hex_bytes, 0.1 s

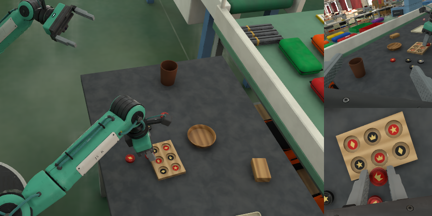R 29 909 683, 33 94 8, 20 1 -98, 29. L -223 746 1068, 90 7 -43, -42 38 -82, 110. Camera 958, 5 72 69, 100 -7 0

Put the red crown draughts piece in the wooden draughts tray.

80380780C8007F5807FF0800800800800800800000
